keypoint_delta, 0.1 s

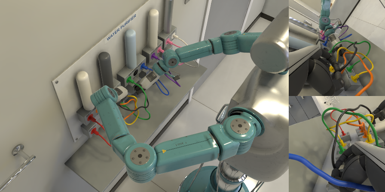R -20 1249 925, -44 89 11, -62 -21 -75, 0, tips 18 35 105, 20 51 108, 7 45 63. L -111 1098 748, -22 96 14, -55 0 -83, 0, tips 19 -38 107, 21 -54 109, 7 -45 62. Base. Camera 2273, 0 81 58, 100 0 0

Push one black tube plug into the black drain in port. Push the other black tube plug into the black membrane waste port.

R498502503500500498500500498t501515493i503485490m500500500 L496502503501500500501500500t500493496i500507496m500501500 B500500500
